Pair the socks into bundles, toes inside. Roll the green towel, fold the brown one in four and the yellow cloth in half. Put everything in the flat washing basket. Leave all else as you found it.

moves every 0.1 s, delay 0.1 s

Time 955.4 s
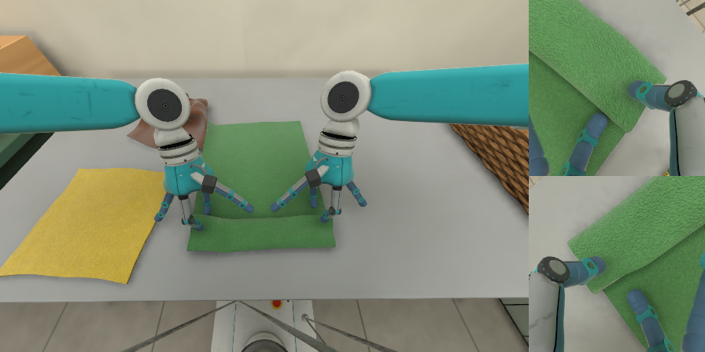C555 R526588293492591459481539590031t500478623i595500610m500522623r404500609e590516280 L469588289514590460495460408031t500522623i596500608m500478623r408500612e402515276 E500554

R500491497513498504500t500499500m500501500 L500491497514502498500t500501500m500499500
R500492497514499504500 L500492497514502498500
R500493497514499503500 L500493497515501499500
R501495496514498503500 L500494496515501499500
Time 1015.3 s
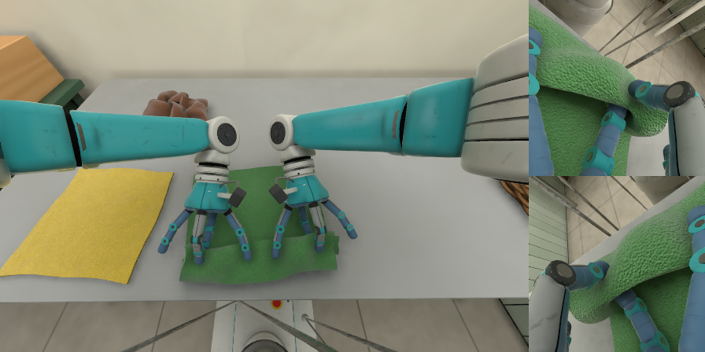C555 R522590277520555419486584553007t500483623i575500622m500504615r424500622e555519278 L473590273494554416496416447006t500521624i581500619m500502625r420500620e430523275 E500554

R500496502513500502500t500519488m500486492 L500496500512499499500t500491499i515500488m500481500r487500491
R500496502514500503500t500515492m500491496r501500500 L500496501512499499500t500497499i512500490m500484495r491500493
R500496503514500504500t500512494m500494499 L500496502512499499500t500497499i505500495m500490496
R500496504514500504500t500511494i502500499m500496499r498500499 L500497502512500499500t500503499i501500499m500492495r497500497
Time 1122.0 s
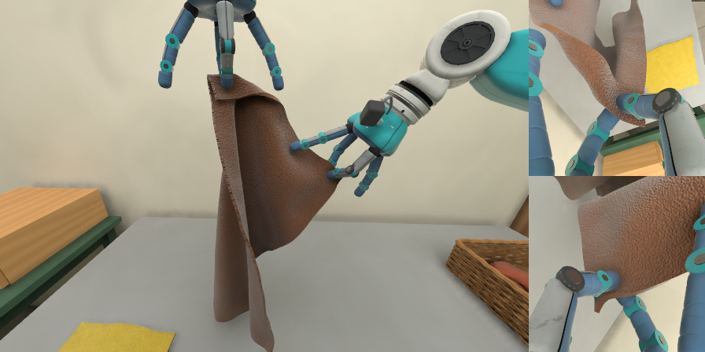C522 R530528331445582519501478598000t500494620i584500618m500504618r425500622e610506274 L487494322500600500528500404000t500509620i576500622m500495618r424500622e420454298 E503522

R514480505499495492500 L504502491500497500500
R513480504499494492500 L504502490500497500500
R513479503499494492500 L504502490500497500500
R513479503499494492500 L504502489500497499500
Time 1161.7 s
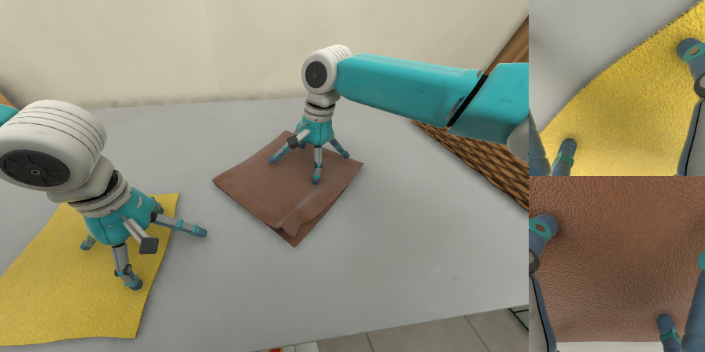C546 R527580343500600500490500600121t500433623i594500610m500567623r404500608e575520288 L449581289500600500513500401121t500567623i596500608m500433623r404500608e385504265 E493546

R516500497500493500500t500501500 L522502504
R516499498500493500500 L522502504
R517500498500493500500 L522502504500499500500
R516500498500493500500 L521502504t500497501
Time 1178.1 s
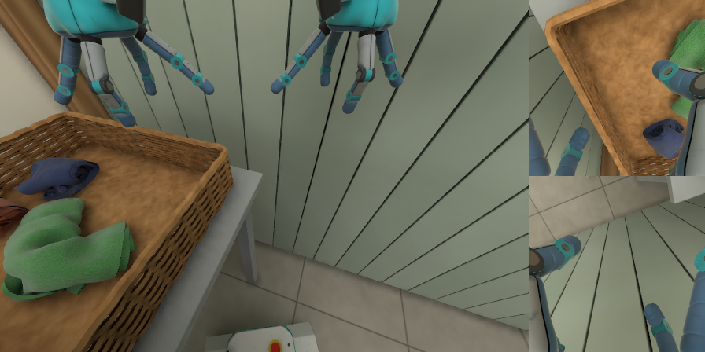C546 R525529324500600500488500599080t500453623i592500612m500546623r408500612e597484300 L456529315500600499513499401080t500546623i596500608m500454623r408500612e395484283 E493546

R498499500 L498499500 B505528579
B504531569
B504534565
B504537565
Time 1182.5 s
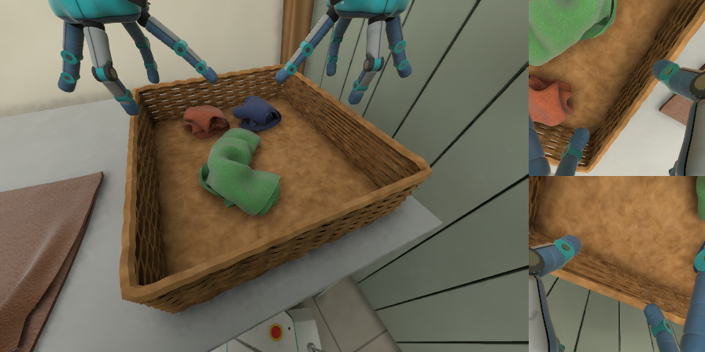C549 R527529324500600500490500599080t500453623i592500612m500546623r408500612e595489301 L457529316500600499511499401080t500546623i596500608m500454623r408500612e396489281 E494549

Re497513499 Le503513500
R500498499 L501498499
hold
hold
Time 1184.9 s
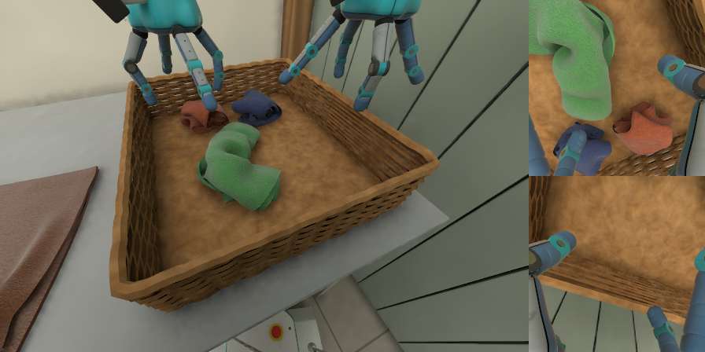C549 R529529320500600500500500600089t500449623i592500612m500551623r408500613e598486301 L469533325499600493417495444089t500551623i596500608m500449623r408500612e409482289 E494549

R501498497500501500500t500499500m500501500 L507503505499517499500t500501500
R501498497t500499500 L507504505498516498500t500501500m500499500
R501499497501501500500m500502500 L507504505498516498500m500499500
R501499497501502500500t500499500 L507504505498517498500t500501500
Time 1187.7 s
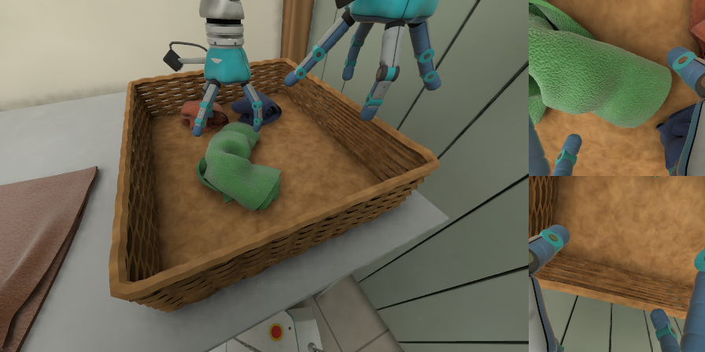C549 R530529316500600500507500600100t500443623i592500612m500556623r407500611e600487299 L483556338498599487413505549105t500559623i596500608m500441623r408500613e439488290 E494549

L500511499502501500500
L500511499
L500511499501501500500
L500510499501501499500
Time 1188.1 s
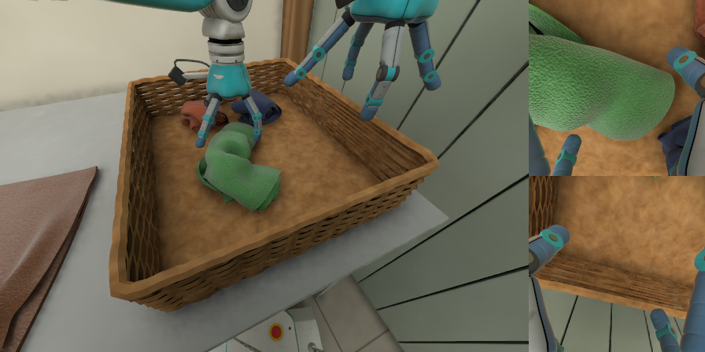C549 R530529316500600500507500600100t500443623i592500612m500556623r407500611e600487300 L483561339498599489414504550106t500559623i596500608m500440623r408500612e439490289 E494549

L500509499t500499500m500501500
L500509499502500500500r497500497
L500508499t500497500m500504500r496500496
L500504499t500495501i499500501m500507501r497500497
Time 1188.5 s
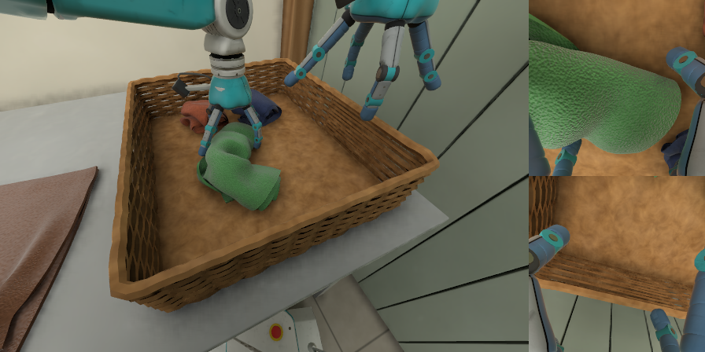C549 R530529316500600500507500600100t500443623i592500612m500556623r407500611e600487299 L483566339499600491414503551103t500558623i596500608m500442623r408500612e440493288 E494549

L500501499t500498500i501500500m500503500r496500496
Lt500497500m500503500
L500499499500499500500m500503499
Lt500498500i499500501m500504500
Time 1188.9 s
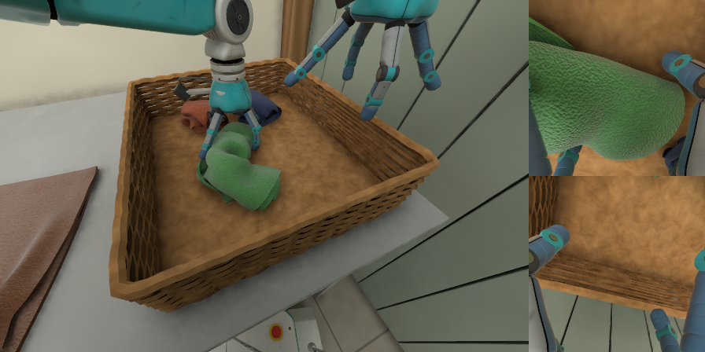C549 R530529316500600500507500600100t500443623i592500612m500556623r407500611e600487299 L483566338499600491414503551095t500555624i597500608m500446623r408500612e440494288 E494549

L500498499500499500500t500497500m500504500
Lt500497500m500505500
L500499500500499500500t500497500m500505500
Lt500497500m500505500
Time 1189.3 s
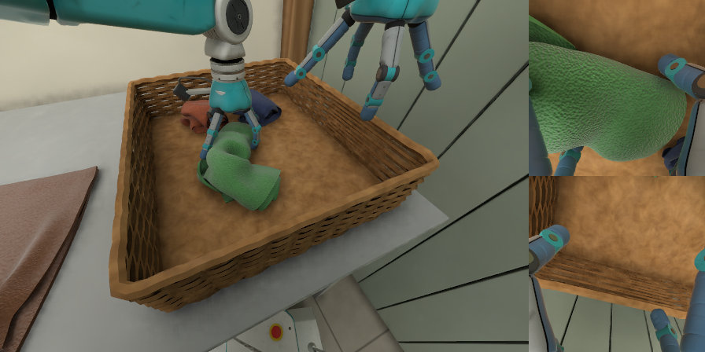C549 R530529316500600500507500600100t500443623i592500612m500556623r407500611e600487300 L483566338499600491413503550087t500551624i596500609m500451623r408500612e440494288 E494549

L500499499500499500500t500493500m500505500
Lt500492500m500505500
L500499499500499500500t500495500m500511499r497500497
Lt500484497i497500502m500528493r499500499
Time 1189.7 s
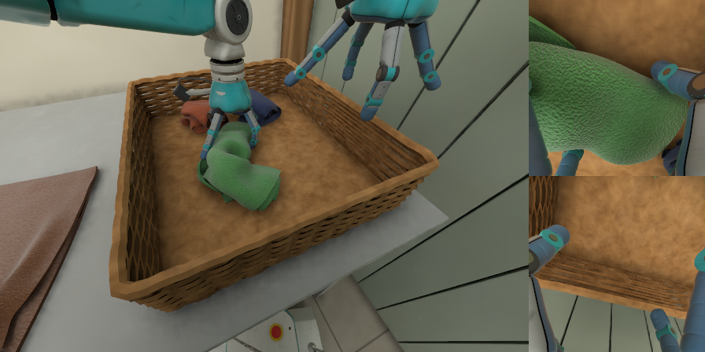C549 R530529316500600500507500600100t500443623i592500612m500556623r407500611e600487300 L483566339499600491413504548075t500544624i596500609m500456623r407500612e440494288 E494549

L500498499500499500500t500473492i494500505m500540484r502500502
L500498499500498501500t500473491m500535485r504500503
Lt500484495i495500504m500518494r505500503
Lt500495500i495500504m500502503r504500503
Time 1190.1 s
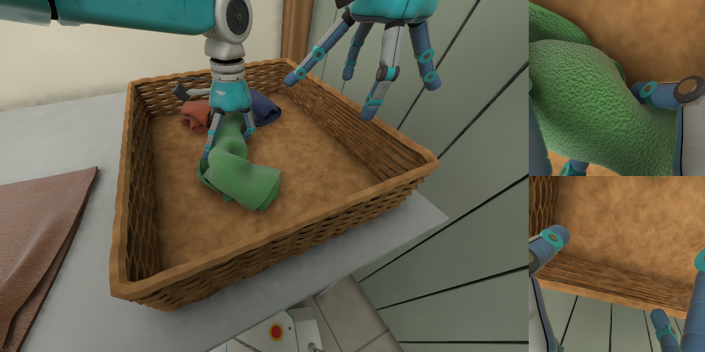C549 R530529316500600500507500600100t500443623i592500612m500556623r407500611e600487300 L483566339498600491412503546020t500523619i591500613m500489613r411500615e441494288 E494549

L500499499501499500500t500497501i495500503m500499505r503500502
L500500499t500499501i499500501m500495505r499500500
L500500499500499500500t500501501i505500496m500490505r494500495
Lt500528503i508500494m500502500r491500493
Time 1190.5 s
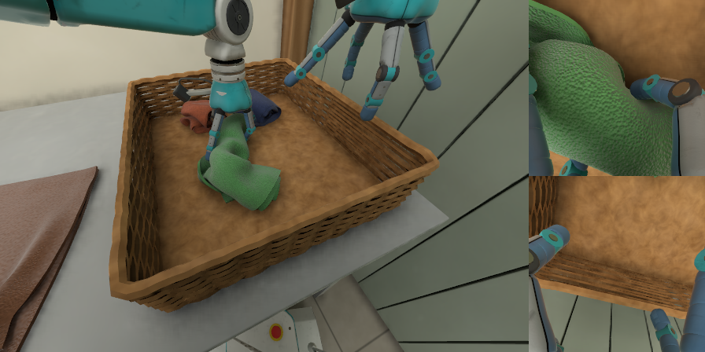C549 R530529316500600500507500600100t500443623i592500612m500556623r407500611e600487300 L483567339498600491411503545029t500524622i590500614m500483620r412500615e441494288 E494549

L500499499500499500500t500516502i503500497m500519491r497500497
Lt500490494i498500501m500540482r504500502
L500499500500499500500t500472490i495500504m500539479r505500504
Lt500476490i495500504r506500504
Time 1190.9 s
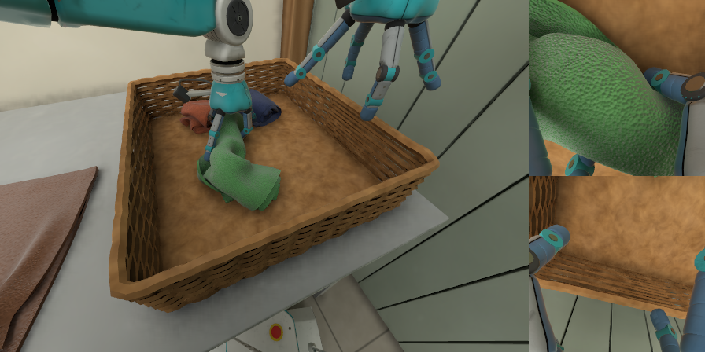C549 R530529316500600500507500600100t500443623i592500612m500556623r407500611e600487299 L483567339498600491410503544016t500533622i591500613m500503614r411500614e441494288 E494549

L501498499500499500500t500485495i494500504m500516490r506500504
Lt500489497i495500504m500513497
Lt500490497i495500503m500510499r506500503
L499499499500499500500t500489497i495500503m500511498r506500503
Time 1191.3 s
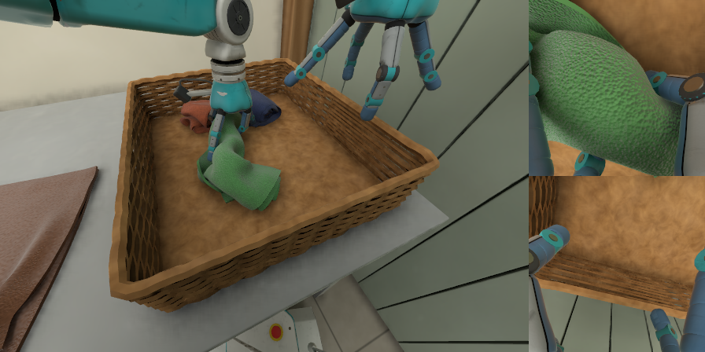C549 R530529316500600500507500600100t500443623i592500612m500556623r407500611e600487300 L483567339499600491410503543013t500534623i585500617m500508618r416500618e441494288 E494549

Lt500487496i497500502m500515491r506500503
Lt500478492i498500501m500527477
Lt500474489i498500501m500531470
Lr503500501
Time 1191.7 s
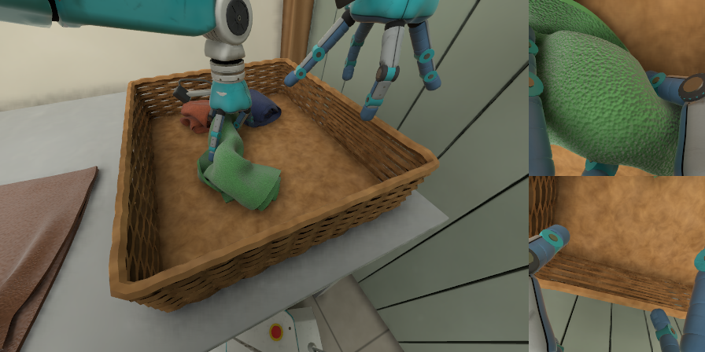C549 R530529316500600500507500600100t500443623i592500612m500556623r407500611e600487300 L483567339499600491410503543010t500533622i581500620m500511620r424500621e441494288 E494549

Li498500501m500528472
Li498500501m500528472r502500501
Li497500501m500528472
Lm500528472
Li497500501m500528472
Li496500502m500528472
L500498499500499500500m500528472
L500492500500498500500m500528472e496494502
L499486500501497500500m500528472
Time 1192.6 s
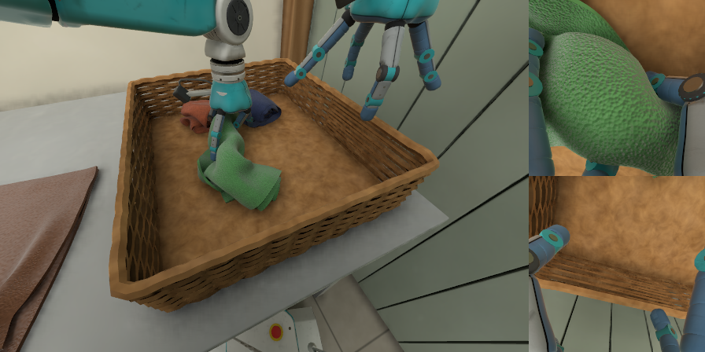C549 R530529316500600500507500600100t500443623i592500612m500556623r407500611e600487299 L483566339498600491409502541010t500533622i576500622m500511620r424500621e440493288 E494549

L499483500500496500500m500528472
L498484500500496499500m500528472
L498485501500496499500m500528472
L497488501500495500500m500528472
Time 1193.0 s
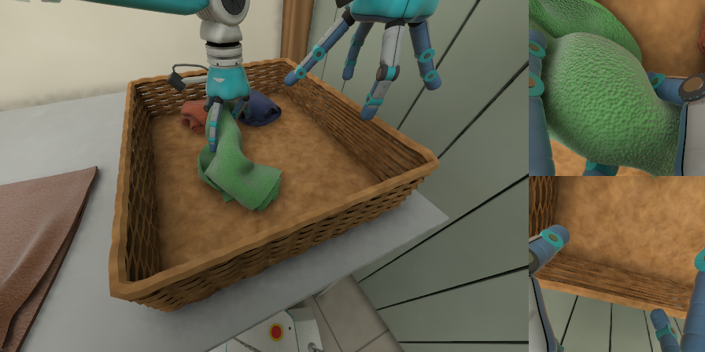C549 R530529316500600500507500600100t500443623i592500612m500556623r407500611e600487300 L482559339499600491407503536009t500533622i575500622m500511620r424500622e436490290 E494549

L497491500500492500500m500528472
R499499499m500501500 L496492500500488500500m500528472
R497499498500500501500 L495493500500486500500m500527472
R496499497 L494494499500486500500m500527473
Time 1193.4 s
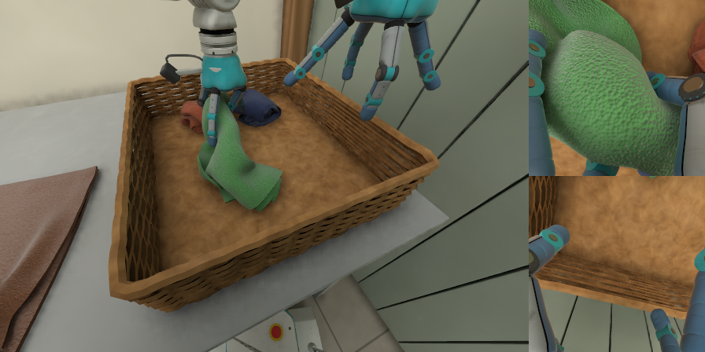C549 R530529316500600500507500600100t500443623i592500612m500557623r407500611e600487300 L480556339500600491402502522009t500534622i575500622m500511619r424500622e433489290 E494549

R496499497501500501500 L492494499500486500500m500527473
R495500497 L491494500501486500500m500527473
R494500496 L491495500501487500500m500527473
R493500496500500501500 L491495500500487500500m500527473
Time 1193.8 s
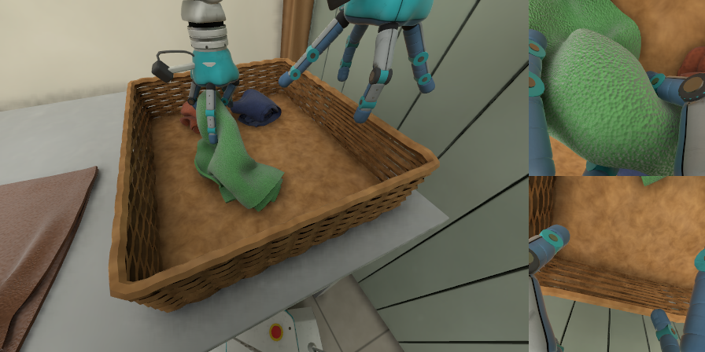C549 R528529315499600501507499600100t500443623i592500612m500557623r407500611e599487300 L477555340502600492400502504009t500534622i575500622m500512619r424500622e429489290 E494549

R493500496 L491496499500486500500m500526473
R493500496t500499500m500501500 L491497499500486500500
R493500496501500501500 L491497499500486501500
R493500497 L491497499501486501500m500526474e489497500
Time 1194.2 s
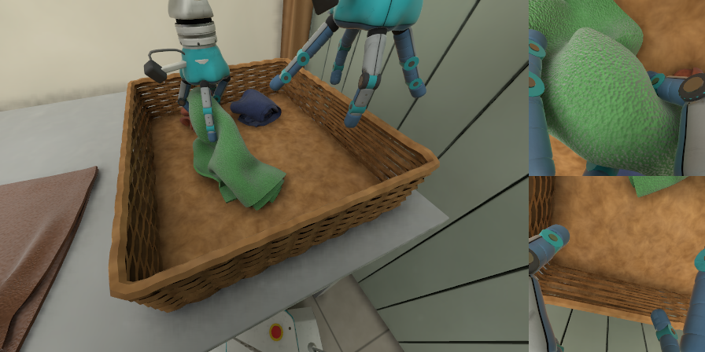C549 R524530314497600501507499600102t500442623i592500612m500557623r407500611e596488300 L473554340503600493402501482008t500534622i575500622m500512619r424500622e424490290 E494549

R493500496 L491498499501487500500m500526474
R493499496 L491498500500487500500m500526474
R493500496501501501500 L492498499500487500500m500526474
R493500496 L492498499500487501500
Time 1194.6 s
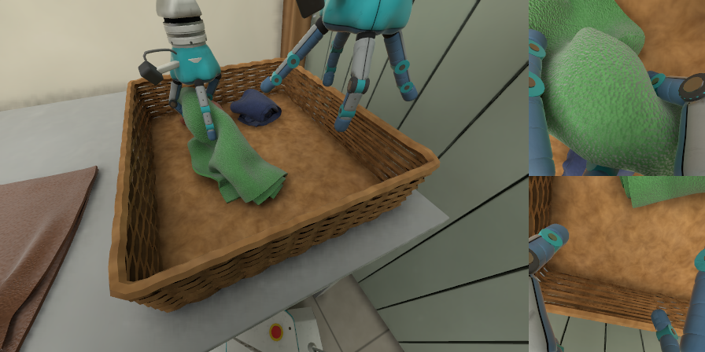C549 R521530313497600502508498600102t500442623i592500612m500558623r407500611e594489301 L469553340504600494407501464008t500534622i575500622m500512619r424500622e419489289 E494549

R492501495 L491499499500487501500
R491500496500501501500t500499500m500501500 L491499498501488500500
R491501496 L491499498501487500500
R491501495 L492498499500487500500m500525474
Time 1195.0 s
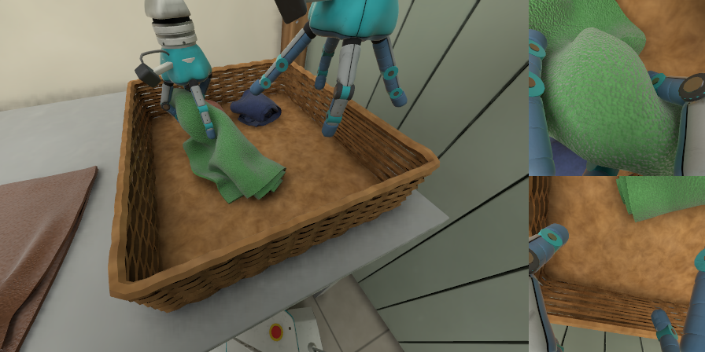C549 R517531311495600502509498600103t500442623i592500612m500558623r407500611e591490302 L465553339504600495415501447008t500534622i575500622m500513618r424500622e415490288 E494549

R491501495501501501500 L491498499500487500500
R490501495 L491498498500487501500
R490501495 L491499498500487501500
R491500495500500501500 L491499499501488500500
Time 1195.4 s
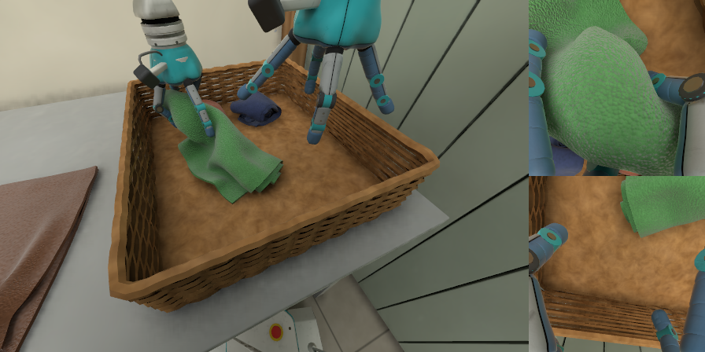C549 R513532309495600503510498599103t500441623i592500612m500558623r407500611e587492302 L461553339504600496426500433008t500534622i575500622m500513618r424500622e412491287 E494549

R494500497 L495498499501492500500
R498499498 L499498499500497500500
hold
hold
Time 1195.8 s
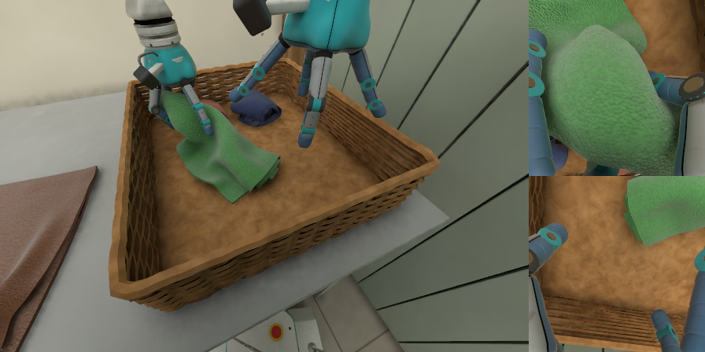C549 R512532309494600503510498599103t500441623i592500612m500558623r407500611e586492302 L460553339504600497431500428008t500534622i575500622m500513618r424500622e410491287 E494549

hold
hold
R502500500502493500500t500502500m500499500 L499494499500498500500
R503501501504486499500t500505500i503500497m500494500r498500498 L497491500500496500500
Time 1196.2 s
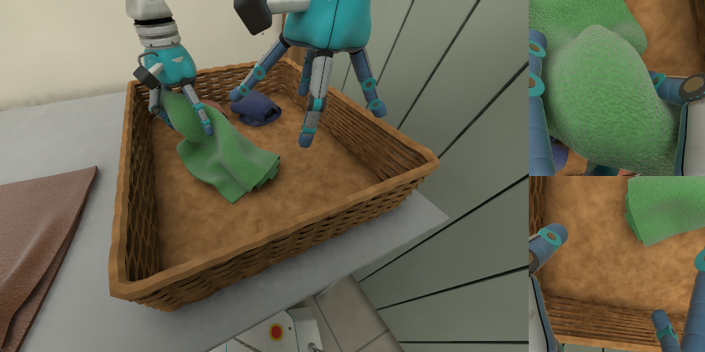C549 R512533309494600503506497600103t500442623i592500612m500558623r407500611e587492302 L460553339504600496431500428008t500534622i575500622m500513618r424500622e410491287 E494549

R504501501505484499500t500503500i504500496m500498500r497500497 L495489501501495500500
R503502500504483499500t500505500i503500497m500493500r498500498 L495489501501496501500
R502502501504483499500t500513500i501500499m500482500r499500499 L496489501500496501500
R502502501504483499500t500502500i504500496m500497500r497500497 L496489501500495500500m500525475
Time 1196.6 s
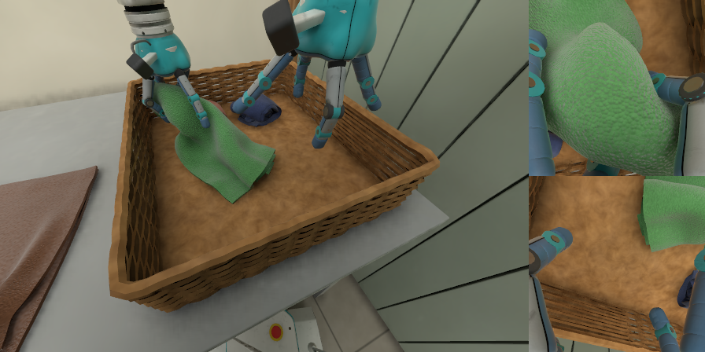C549 R513534310494599509481490598087t500450624i592500612m500549624r408500612e589491302 L458549340503600497435500424008t500534622i575500622m500513618r424500622e408489287 E494549

R501502501505483499500m500501500 L495490501500495500500
R500502500505483499500t500497499m500504499 L494490500500496500500
R500502500504483499500t500499500i504500496m500497500 L494489500500496501500
R500503501504483500500t500505500i503500498m500487499r498500498 L495489501500496501500
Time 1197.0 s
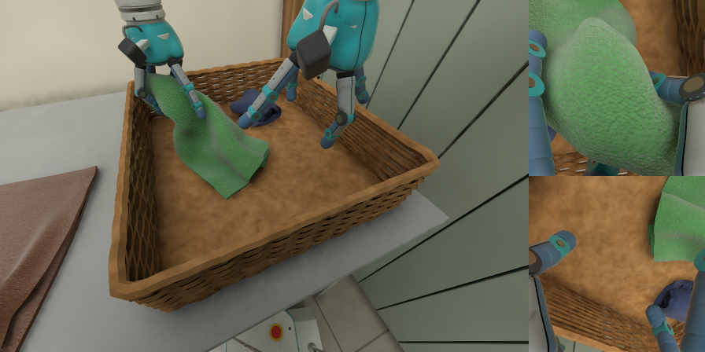C549 R513535310492599513457485589086t500449623i592500612m500548623r408500612e590489302 L455545340503600497440500420007t500534622i575500622m500513618r424500622e406487287 E494549

R500503501504484501500t500502500i504500496m500498500r496500496 L495489501501496500500
R499504500504484503500t500510499i502500498m500491499r497500498 L494489501501496500500
R497504501504484504500t500502500i503500497m500503500r495500496 L493489501500496501500
R497504502504484504500t500504500m500499500 L494489501500496501500
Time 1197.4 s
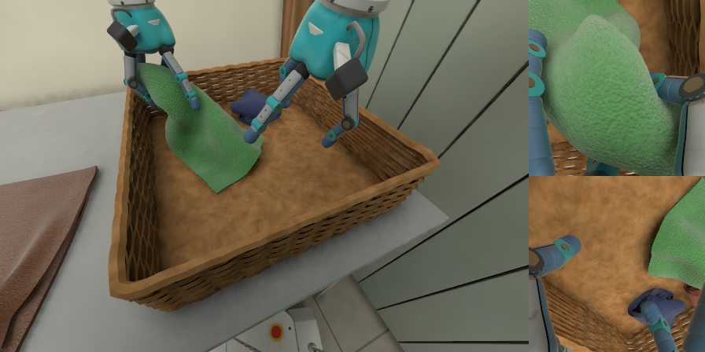C549 R513537311486598516439479576072t500456623i594500610m500541623r407500611e592489302 L453541341503600498443500418007t500534622i575500622m500513618r424500622e405486287 E494549

R496504502504484504500t500502500m500501500 L494489502501496501500
R494505502504484505500t500504500m500497500 L493490502501496501500
R493505503503484505500i500500501m500495500 L492489501500496501500
R493505503503484504500t500508499i497500503m500486498r501500501e503498499 L492489501500496501500
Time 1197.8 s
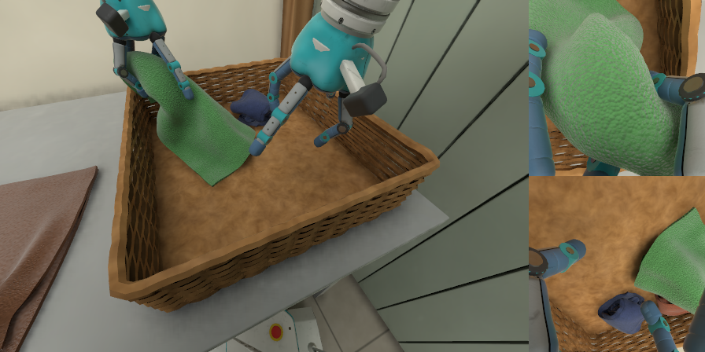C549 R510540313475595517425470558069t500459623i596500608m500541623r404500609e596490300 L450538342501600499447500415007t500534622i575500622m500513618r424500622e404483287 E494549

R492505503504484504500t500502500i499500501m500499500r500500499 L493489502501496500500
R492505503504485504500t500509499i498500501m500489498r501500501 L493490502501496500500
R495503501502491503500t500500501i502500498m500504501r498500499 L495493500
R498500500501497501500i503500497
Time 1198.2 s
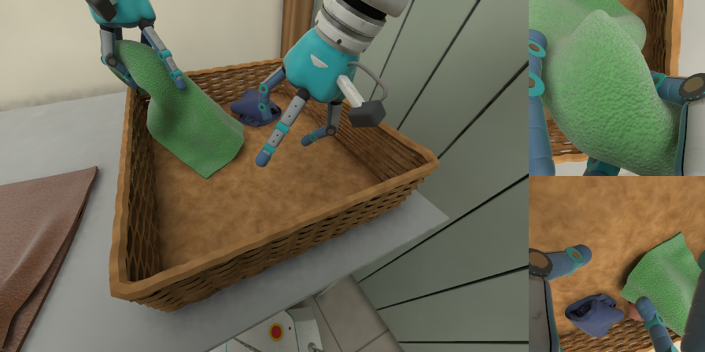C549 R507543314466593515415463539053t500465623i593500611m500532622r406500611e597491299 L447534343500600500451500413007t500534622i575500622m500514618r424500622e402482287 E494549

Ri502500498 L500498499
R500498499t500499500i502500498
Rm500501500
Ri502500498
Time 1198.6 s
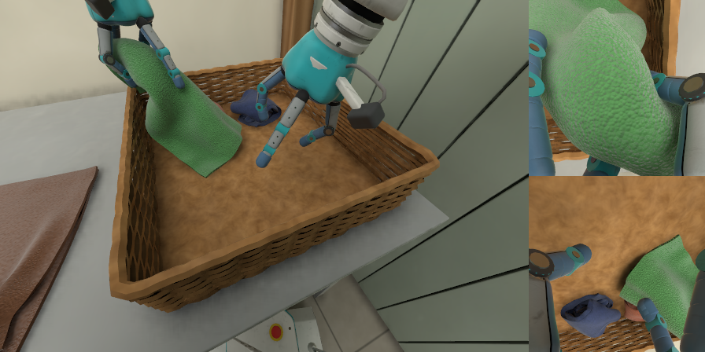C549 R507543314466593515415463538060t500463623i593500612m500537623r405500610e597491299 L447534343500600500451500413007t500534622i575500622m500514618r424500622e401481287 E494549

hold
R501499500499503501500t500498500m500502500 L500497499
R504499501496509503500i502500498 L500495499499499498500
R505498502494513504500t500497500i502500498m500503500 L500493499499498497500
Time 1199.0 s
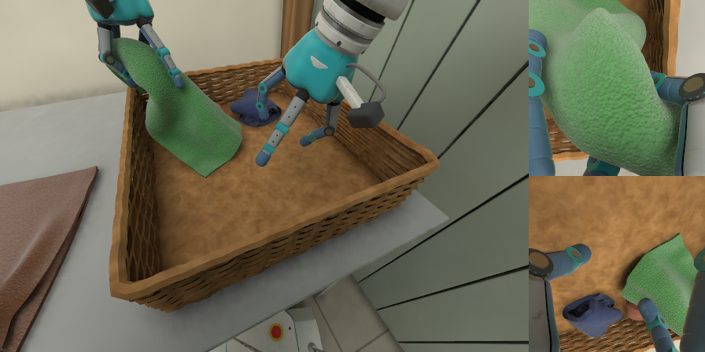C549 R507543315465592515418462544062t500462623i591500613m500538623r405500610e598492299 L447533343501600499451500413007t500534622i575500622m500514618r424500622e401481287 E494549

R505498502494514505500i502500498 L500492499499498497500
R505498502495514505500t500496500m500504500 L500492499499498497500
R505498503495514505500t500497500 L500492500499499497500
R504498503494514505500t500496500i504500497m500504500 L500493500499499497500e499496501
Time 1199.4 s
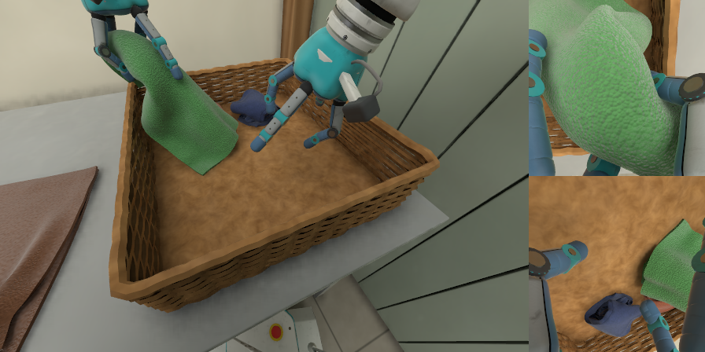C549 R509542316462591515430461560068t500459623i590500614m500541623r405500610e601493297 L447531343505600498453501412007t500534622i575500622m500514618r424500622e401481286 E494549

R503498503494514505500 L499493499498498497500e498495500
R502498503494514505500t500497500m500504500 L499493499
R502498502494514504500i503500497 L500493499499498497500
R501497502495513504500t500496500i503500497m500504500 L500493499499499497500
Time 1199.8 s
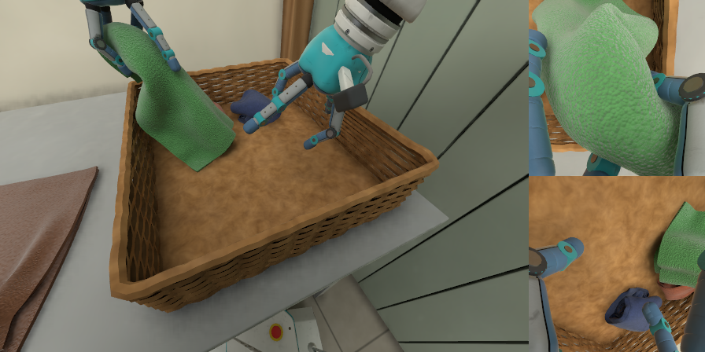C549 R510542318458590514450464579076t500455623i593500611m500545623r405500610e603497294 L447528343510599496454501411007t500534622i575500622m500514618r424500622e400479286 E494549

R500497502495513505500t500497500i503500497 L499493499499499497500
R500497502494513506500t500496500m500504500 L500492499499499497500
R500497502493513507500 L500492499498498497500
R499497503493512507500t500496500m500504500 L500493499498499497500
